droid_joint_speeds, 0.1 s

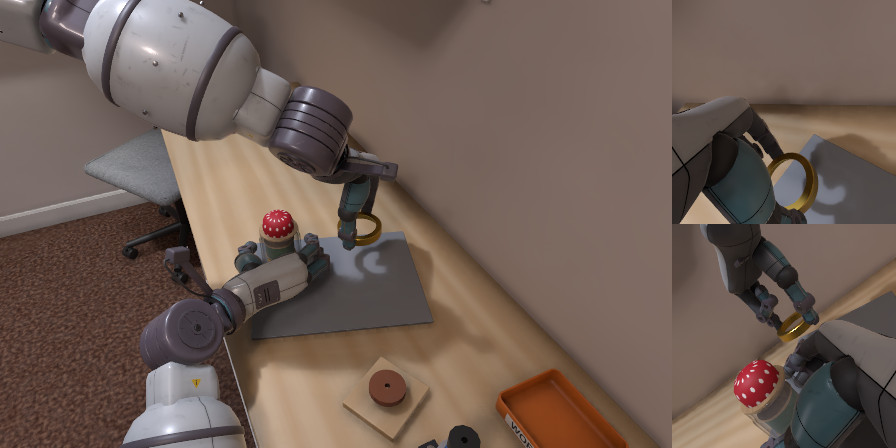R joints 75 -10 -63 92 -19 -59 126, 708 460 46, 33 89 -32, 94 -35 1, 80, tips 22 8 153, 30 109 155, 6 108 154. L joints -13 134 34 100 -107 63 -82, 832 412 91, 1 0 -100, -71 -71 -1, 44, tips 21 -15 153, 22 -102 154, 9 -55 79. Torso joints 279. Camera 559 -123 570, 31 72 -63, 91 -42 -2

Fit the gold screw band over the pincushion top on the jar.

[0.00, 0.00, 0.00, 0.01, 0.00, -0.01, 0.00, 0.32, 0.000, 0.000, 0.000, 0.000, 0.000, 0.000, 0.000, 0.000, 0.000, 0.42, -0.15, -0.08, 0.26, 0.13, 0.42, 0.25, 0.76, 0.000, 0.000, 0.000, 0.000, 0.000, 0.000, 0.000, 0.000, 0.000, -0.001]
